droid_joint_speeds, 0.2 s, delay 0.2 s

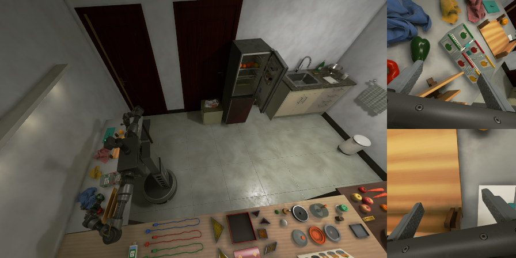R joints 73 108 -100 108 -51 4 -93, 256 -634 94, 23 12 -97, 4 -99 -11, 100. L joints 61 80 -65 125 -43 19 -84, 432 292 238, 23 -75 -61, -74 -55 39, 94. Torso joints 769. Base. Camera -473 749 1702, -11 -60 -79, -98 21 -3

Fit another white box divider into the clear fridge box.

[0.06, -0.01, -0.12, -0.39, 0.02, -0.01, -0.05, 0.09, -0.05, 0.06, -0.01, 0.07, 0.11, -0.16, -0.67, 0.15, 0.006, 0.000, 0.000, 0.00]
